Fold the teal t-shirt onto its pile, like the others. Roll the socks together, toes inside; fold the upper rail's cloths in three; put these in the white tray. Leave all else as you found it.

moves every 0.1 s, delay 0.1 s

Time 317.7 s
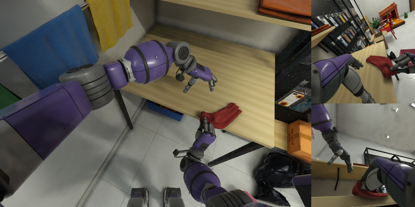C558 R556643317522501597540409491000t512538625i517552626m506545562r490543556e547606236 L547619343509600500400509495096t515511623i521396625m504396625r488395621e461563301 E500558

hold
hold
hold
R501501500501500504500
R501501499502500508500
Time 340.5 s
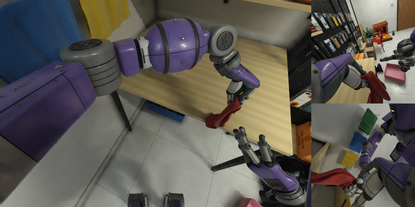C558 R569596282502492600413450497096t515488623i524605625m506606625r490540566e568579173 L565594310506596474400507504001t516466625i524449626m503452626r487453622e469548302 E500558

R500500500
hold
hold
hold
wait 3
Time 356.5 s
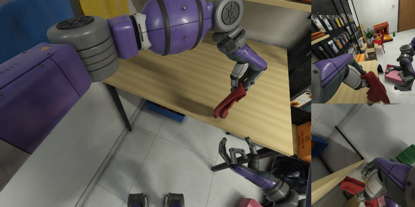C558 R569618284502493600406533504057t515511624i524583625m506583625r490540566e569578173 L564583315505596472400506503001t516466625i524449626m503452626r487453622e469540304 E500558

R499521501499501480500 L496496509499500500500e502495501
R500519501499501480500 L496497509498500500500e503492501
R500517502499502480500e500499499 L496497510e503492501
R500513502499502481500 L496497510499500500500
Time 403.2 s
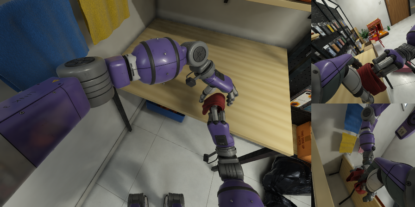C558 R556612314520501598444418512001t508539623i523550626m506560624r490543556e554599199 L557610321512599492403514518083t515503625i521404626m504404626r487404621e463557300 E500558

L500498500t500490500i500511500m500511500r500513500
Lt500490500i500511500m500512500r500512500
Lt500490500i500511500m500512500r500512500
Lt500491500i500512500m500513500r500512500
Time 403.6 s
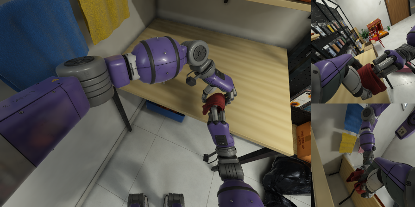C558 R556612314520501598444418512001t508539623i523550626m506560624r490543556e554599199 L557609321512599492403514518058t515491625i521418626m504418626r487420621e463557300 E500558

Lt500491500i500512500m500511500r500507500
Lt500490500i500506500m500506500r500505500
Lt500500499m500502499r500505500
Lt500495499i500506499m501504499r500508500
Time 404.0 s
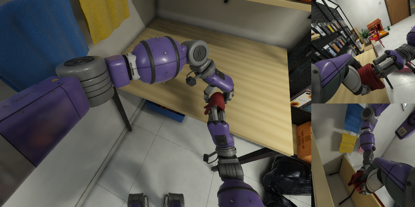C558 R556612314520501598444418512001t508539623i523550626m506560624r490543556e554599199 L557609321512599492403514518033t515479625i521431626m504432626r487431621e463557300 E500558

Lt501491498i500509498m501506499r500508500
hold
Lt500493498i500507498m500504499r500503500
Lt500495499i500506499m500503499r500502500
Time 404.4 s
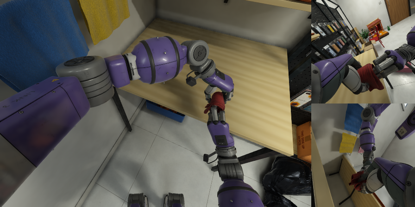C558 R556612314520501598444418512001t508539623i523550626m506560624r490543556e554599199 L557609321512599492403514518020t516472623i521435625m504437625r487440621e463557300 E500558

Lt500497500r500502500
Lt500498500
Lt500500501m500501500r500502500
Lt500501501i500504500m500501501r500502500
hold
Lm500502500r500502500
Li500505499r500503500
Lm500502500
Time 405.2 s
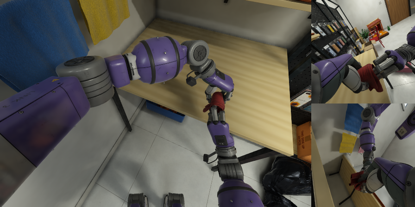C558 R556612314520501598444418512001t508540623i523550626m506560624r490543556e554599199 L557609321512599492403514518018t515471624i521436626m504440625r487444621e463557300 E500558

hold
Lt499500500
hold
Ri498490496
Rt508510497i499495498m500495499r500499502
Rt507501500i500504500m500498500r500499505
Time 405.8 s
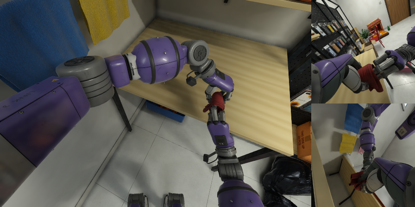C558 R556612314520501598444418512000t508540623i524550626m506561624r490543556e554599199 L557609321512599492403514518018t515472624i521437626m504441625r487447621e463557300 E500558

Rt507494501i499505499m500500501r500498509
Rt506493501i499509499r500498508
Rt505494501i499510499r500499505
Ri500509500 Lt500499500
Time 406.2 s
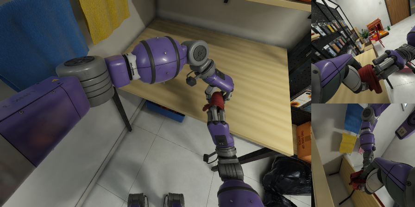C558 R556612314520500598444418512009t514534624i524555625m507561626r490540564e554599199 L557609321512599492403514518018t515472624i521438626m504441625r487447621e463557300 E500558

Rt501499500i500503501
Rt499501500i501500501
Lm500501500r500501500
Ri501499500m499499499
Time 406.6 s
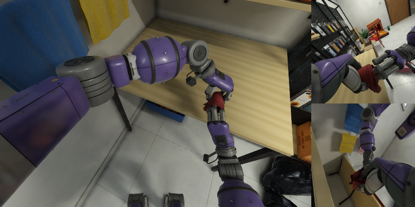C558 R556612314520500598444418512015t516532625i523562625m507561626r490540566e554599199 L557609321512599492403514518018t515472624i521438626m504442625r487447621e463557300 E500558

R500500499
R500500498
R500500496i499500500
R499500495500500499500
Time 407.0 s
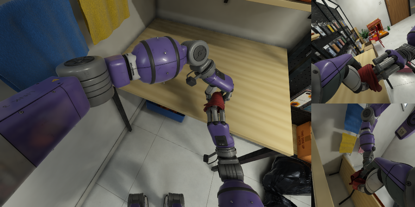C558 R556612314520500598444418512014t515532625i524561625m506562625r490540566e554599198 L557609321512599492403514518017t515472625i521438626m504442625r487447621e463557300 E500558

R499500494m500498500
R499500494 Li500503500
R499500493 Li500503500
R499500494 Lm500501500
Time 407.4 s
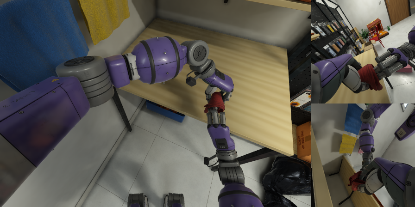C558 R556612311520500598443419512013t515532625i523561625m506561625r490540566e553598196 L557609321512599492403514518017t515472625i521440626m504442625r487448621e463557300 E500558

R499500494500500499500 Lt500498500m500502500r500501500
R499500494
R498500494 Li500502500
R498500494m500501500 Lt500497500i500503500r500501500
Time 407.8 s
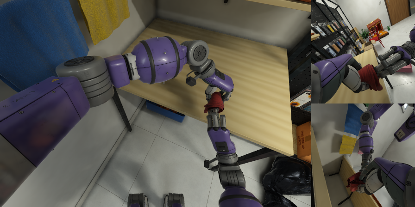C558 R555612309520500598442419512013t515532625i523561625m506560625r490540566e553598194 L557609321512599492403514518015t515472625i521441626m504443626r487448621e463557300 E500558

R498500494500500499500 Lm500502499
R499500494 Lt500497499i500503499r500502500
R499500494 Lt500496499i500503499m500503500
R499500494
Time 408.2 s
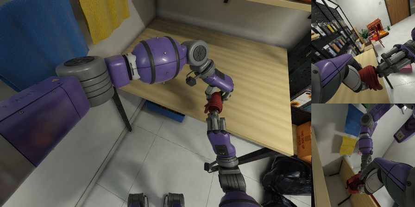C558 R554612306520500598442420512013t515532625i523561625m506561625r490540566e552596192 L557609321512599492403514518013t515471625i521443626m504444625r487450622e463557300 E500558

R499500495
R499500496500500499500
hold
Lr500501500
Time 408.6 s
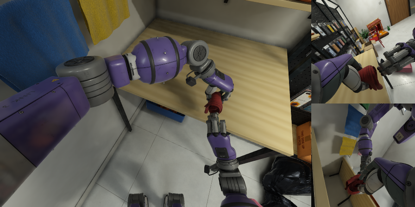C558 R554612304520500598441420512013t515532625i523561625m506561625r490540566e552596190 L557609321512599492403514518012t515471625i521443626m504445626r487450621e463557300 E500558

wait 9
R505498502500501497500 L499501502500498498500
R510495504500502493500 L499502505501497495500
R515493506501504489500 L498503508501495492500
R520491508501505486500 L497504509501494490500
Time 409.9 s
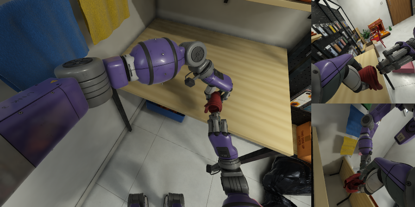C558 R556611305521499598437423513013t515532625i523561625m506561625r490540566e553596190 L557609322516598493403517516012t515471625i521443626m504445626r487451621e461558299 E500558

R522489509501506484500 L497504510501493489500
R523488508501507484500 L498504510501493488500
R523488507502507484500 L498505510501493488500
R522488507502506485500 L498504510501493488500
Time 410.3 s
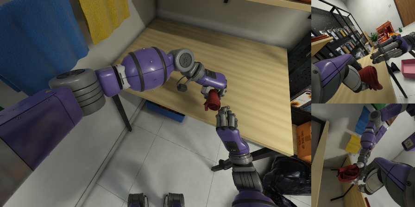C558 R565607308528492596423438518013t515532625i523561625m506561625r490540566e557596192 L557611326531595496405531507012t515471625i521443626m504445626r487451621e455565297 E500558

R522486507501507485500 L498504511501493488500
R523485507501507484500 L498505511501493488500
R522486505501507485500 L497505510501493489500
R522485505502507485500 L497505510501493489500
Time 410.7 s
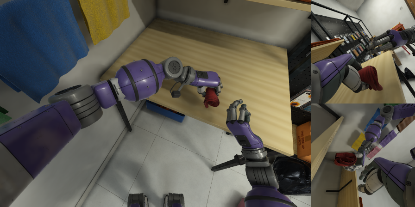C558 R575601311534483592413456524013t515532625i523561625m506561625r490540566e561596193 L556612331547588501412547499012t515471625i521443626m504445626r487451621e452573292 E500558

R522484505502508485500 L498505510501493488500
R520485506502508485500 L499505510501493488500
R513489506502507485500 L498506508501493489500
R507492507502506484500 L497507507501493489500
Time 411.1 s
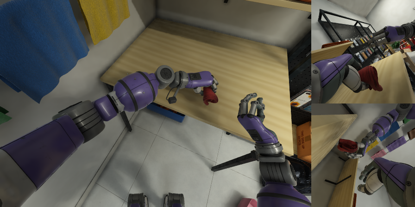C558 R585593313540471587409478534013t515532625i523561625m506561625r490540566e564596195 L556614336562578509423563490012t514471625i521443626m504445626r487451621e453583283 E500558

R504494507502505484500 L498507506501495492500
R503494507502505484500 L498508505500498496500
R504494507501505484500 L498509503500499498500
R504493507501505485500 L498509501
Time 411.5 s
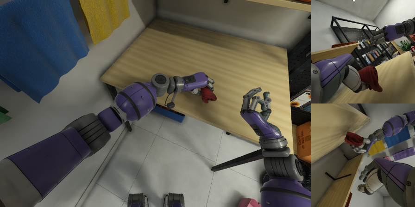C558 R586590316538460583408496540013t515532625i523561625m506561625r490540566e565597197 L555617338569572513430570486012t514471625i521443626m504445626r487451621e455587279 E500558

R504493507502506484500 L498509499
R503493507502506484500 L498508500
R504493507502506484500 L498510499
R504493507502505485500 L498509499
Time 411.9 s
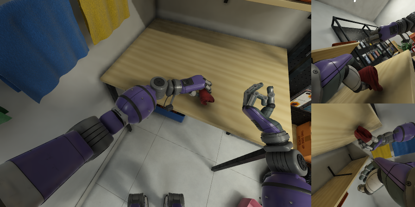C558 R588587319534450579413516547013t515532625i523561625m506561625r490540566e566598199 L554620338569571513430570486012t514471625i521443626m504445626r487451621e457588277 E500558

R504492506502505485500 L498509499e501499501
R504492506502506484500 L498508500
R504494505502505487500 L498507501
R503496504501504491500 L499506499
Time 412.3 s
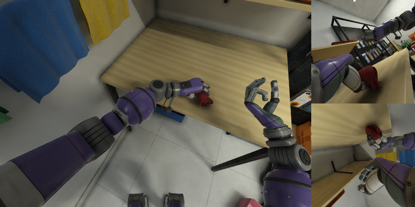C558 R589584321528440575423533555013t515532625i523561625m506561625r490540566e566599202 L553624338569571514430570486012t514471625i521443626m504445626r487451621e458588277 E500558

hold
hold
hold
hold
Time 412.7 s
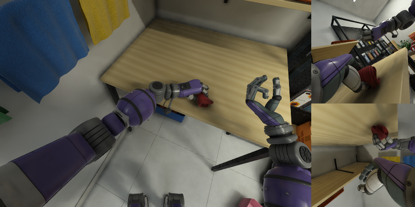C558 R590582322526437574428539558013t515532625i523561625m506561625r490540566e566599203 L553626338569571513430570486012t514471625i521443626m504445626r487451621e458588277 E500558

hold
L500500501
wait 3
R501498501501501496500 L500499500t501499500i500499500m500498500r500496501
R502495503501503492500 Lt500508500i500488501m499487500r499484502
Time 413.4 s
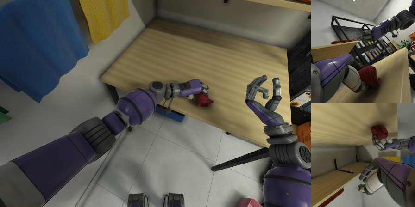C558 R590582322526437574428539558013t515532625i523561625m506561625r490540566e566599203 L553626338569571513430570486012t514471625i521443626m504445626r487451622e458588277 E500558

R503492504502505488500 L499498500t500518500i500476500m500479500r498467501
R504491505502506485500 L498498500t500520499i500474499m500477499r500467499
R505490506502507483500 L498498500r501479498
R505489506502507482500 L498498499m500488499r502491498
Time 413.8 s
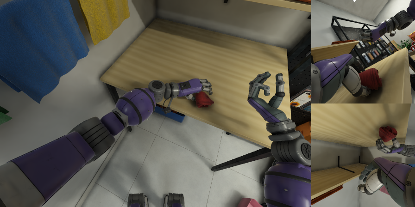C558 R591579324518431570441549564013t515532625i523561625m506561625r490540566e567599205 L553625338569571514430570486052t515487624i521418626m504422626r486418623e458588277 E500558

R505490506502507483500 L497499499t500506500
R505490505502507483500 L497499499r500499500
R505490505502507483500 L496498499t501504500
R505490505502507483500 L495498499t501504500
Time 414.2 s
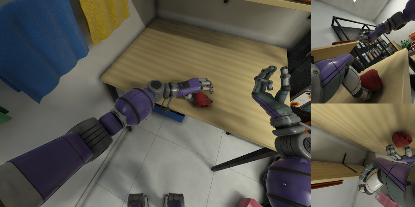C558 R593574326507426567462560570013t515532625i523561625m506561625r490540566e568600207 L552624338569571514430570486063t515492624i521414625m504414625r488413621e456589277 E500558

R505490505502507483500 L494498499
R506489504502508483500 L494498499
R506490504502508484500 L493497498t500500501
R506490504502508484500 L492496498t500498500
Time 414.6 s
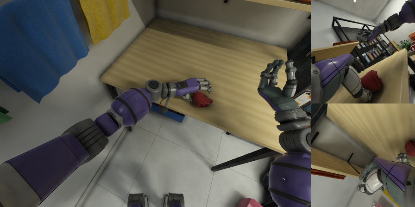C558 R595570328496424564485564575013t515532625i523561625m506561625r490540566e569600210 L549623337569571514430570486066t515495624i521414625m504414625r487413622e453589276 E500558

R506490504501508483500 L491495498
R506490504501508483500 L491494499
R507490504501508483500 L490492498
R506490504501508484500 L490490498
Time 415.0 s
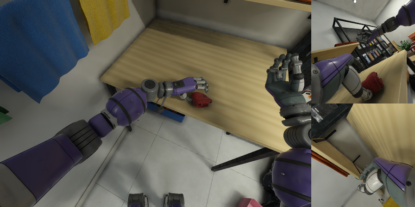C558 R597566330484425564510563577013t515532625i523561625m506561625r490540566e571600212 L545621337569571513430570486064t516493624i521414625m504413625r487413622e449590275 E500558

R504489505501508484500 L489488498
R501488507502508484500 L488484498
R495486513503506483500 L487481497
R489484518503504483500e511498516 L487481498
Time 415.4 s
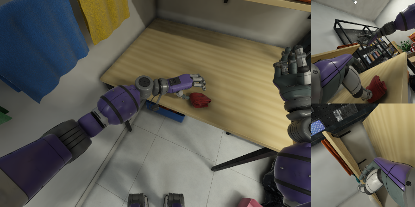C558 R598561332474428565533556576013t515532625i523561625m506561625r490540566e573600215 L540615336569571514430570486064t516493624i521414625m504413625r487413622e442589275 E500558

R486482520503503482500e515497517 L488480498
R486482518503503483500e512497518 L490480498
R488485514503503486500 L492484498
R491488511502502490500 L494487499e489492505
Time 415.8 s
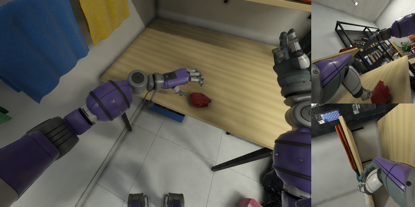C558 R591554340460434563549542576013t515532625i523561625m506561625r490540566e578599222 L536607335569571514430570486064t516493624i521414625m504413625r487413622e434586276 E500558

R496494506501501494500 L497493499
hold
L501500500
hold
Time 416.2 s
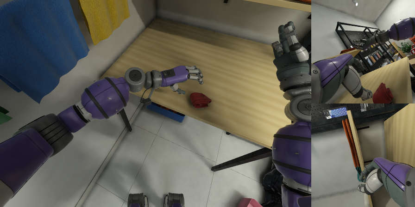C558 R590552342456436563553537576013t515532625i523561625m506561625r490540566e579599226 L535604334569571513430570486064t516493624i521414625m504413625r487413622e430584277 E500558

hold
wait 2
R499500501
R497499503500500498500
R493496508501501495500
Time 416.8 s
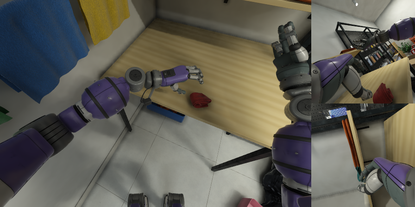C558 R589552343455436563553537576013t515532625i523561625m506561625r490540566e579599226 L535604335569571513430570486064t516493624i521414625m504413625r487413622e431584278 E500558

R487492514502501490500e496502518
R481489520502501486500e494502525
R476486526503501482500e494500532
R471481530505502478500e494498538
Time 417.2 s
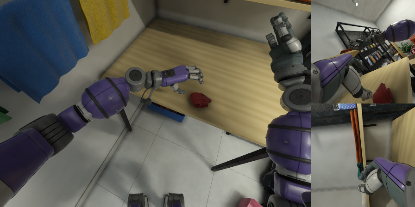C558 R583548349447442562559526576013t515532625i523561625m506561625r490540566e578599232 L535604335569571513430570486064t516493624i521414625m504413625r487413622e431584277 E500558

R465476534506503473500e493495544
R461471536507504470500e491491548
R458466537508504467500e490487551
R455461536509506465500e490482553
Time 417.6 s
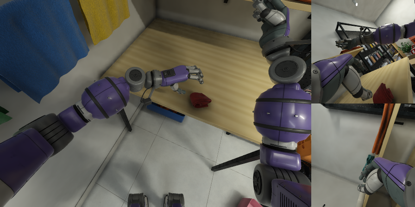C558 R567538363430461560567493574013t515532625i523561625m506561625r490540566e575597250 L535604335569571514430570486064t516493624i521414625m504413625r487413622e431584278 E500558

R453457535510507463500e489477553
R453452533511508462500e489471552
R455449529513510461500e489466550
R458447525514512461500e489463546
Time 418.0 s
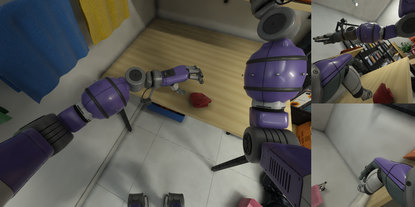C558 R547521378423492564558448563013t515532625i523561625m506561625r490540566e571588272 L535604335569571514430570486064t516493624i521414625m504413625r487413622e431584278 E500558

R461446521514512461500e489460542
R465445516514513463500e490458538
R469445512515514465500e490458532
R475451507514514469500e491461526
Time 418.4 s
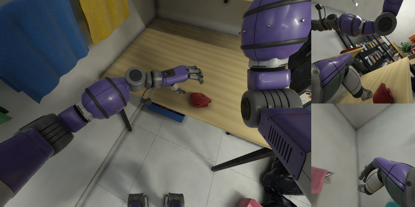C558 R531497387442518580523410537013t515532625i523561625m506561625r490540566e566567293 L535604335569571513430570486064t516493624i521414625m504413625r487413622e431584277 E500558

R479453504512513472500e492463521
R484460502510512476500e494468516
R488466500509510481500e495474512
R492474499507508486500e496480508
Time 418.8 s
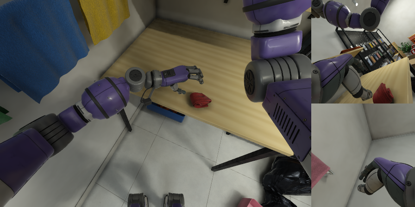C558 R525481389462521590497402522013t515532625i523561625m506561625r490540566e563556300 L535604335569571513430570486064t516493624i521414625m504413625r487413622e431584277 E500558

R495484499505505491500e497487505
R498492499e499494502
hold
hold
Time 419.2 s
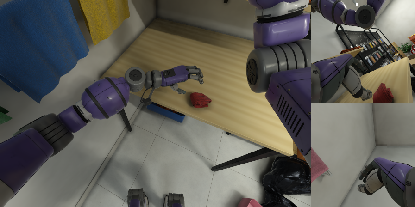C558 R523475389470520593487402516013t515532625i523561625m506561625r490540566e562550302 L535604335569571513430570486064t516493624i521414625m504413625r487413622e431584277 E500558

hold
B500499502
B502495508
B504489517
B506482526
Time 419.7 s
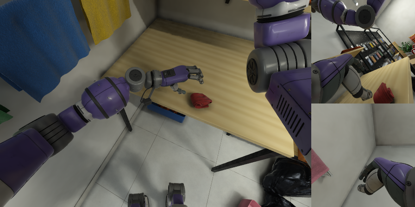C558 R523475389470519593487402516013t515532625i523561625m506561625r490540566e563550302 L535604335569571514431571486064t516493624i521414625m504413625r487413622e431584278 E500558

B508477534
B510472541
B511469547
B512466552
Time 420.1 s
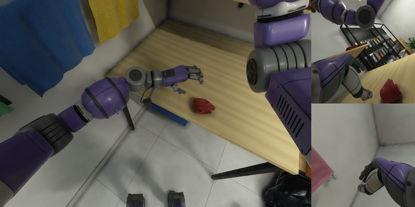C558 R523475389470520593487402516013t515532625i523561625m506561625r490540566e562550302 L535604335569571514430570486064t516493624i521414625m504413625r487413622e431584278 E500558

B513464555
B514463555
B513465554
B513466553
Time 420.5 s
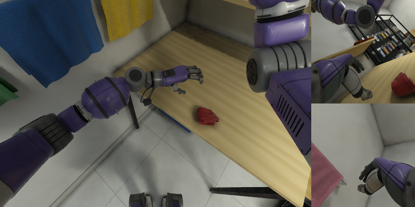C558 R523475389470519593487402516013t515532625i523561625m506561625r490540566e562550300 L535604335569571514430570486064t516493624i521414625m504413625r487413622e430584278 E500558

B512468550
B511470545
B509475538
B507480530
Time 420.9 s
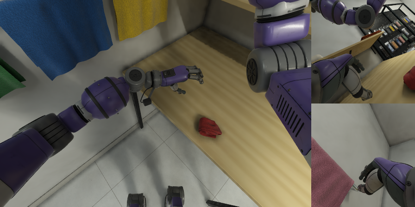C558 R523475389470520593487402516013t515532625i523561625m506561625r490540566e561550301 L535604335569571513430570486064t516493624i521414625m504413625r487413622e430584278 E500558

B505486522
B502492513
B501497505
hold
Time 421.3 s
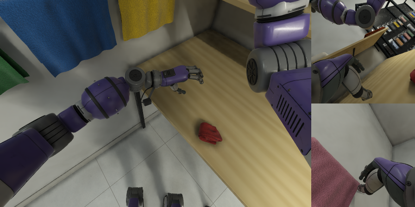C558 R523475389470520593487402516013t515532625i523561625m506561625r490540566e562550302 L535604334569571513430570486064t516493624i521414625m504413625r487413622e430584277 E500558

hold
hold
hold
hold
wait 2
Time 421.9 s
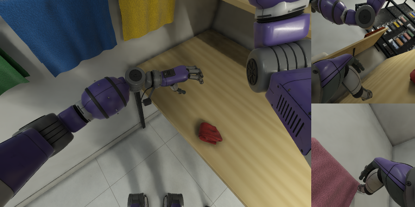C558 R523475389470520593487402516013t515532625i523561625m506561625r490540566e562550302 L535604335569571513430570486064t516493624i521414625m504413625r487413622e431584278 E500558

E500488
E500463
E500428
E500397
E500378
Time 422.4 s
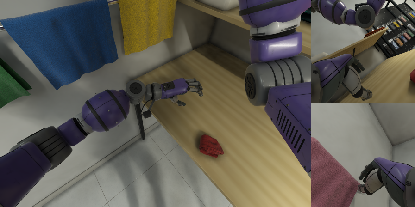C551 R523477387470520593487402516013t515532625i523561625m506561625r490540566e562552300 L535606333569571513430570486064t516493624i521414625m504413625r487413622e431586276 E500551

E500378
E500396
E500429
hold
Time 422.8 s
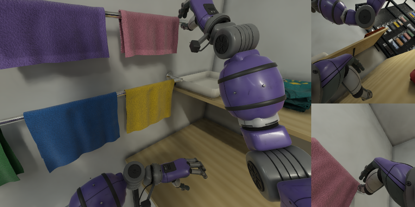C520 R523489383470519593487402516013t515532625i523561625m506561625r490540566e562563296 L535618329569571514430570486064t516493624i521414625m504413625r487413622e431598272 E500520

hold
hold
hold
hold
